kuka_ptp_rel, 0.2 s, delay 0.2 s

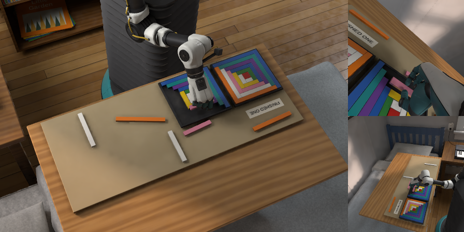R joints 10 2 110 -14 -84 24, 471 -285 46, 0 0 -100, 90 -44 -1, 5, tips 18 32 107, 18 59 108, 6 45 63, -10 42 56, -22 42 51. Torso joints 347. Base. Camera 936 -1134 1563, -29 42 -86, 78 63 4

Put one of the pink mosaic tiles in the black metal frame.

PTP_REL {A1 -0.54, A2 -0.02, A3 -0.97, A4 0.07, A5 1.53, A6 0.12}
GRIP(0.0)
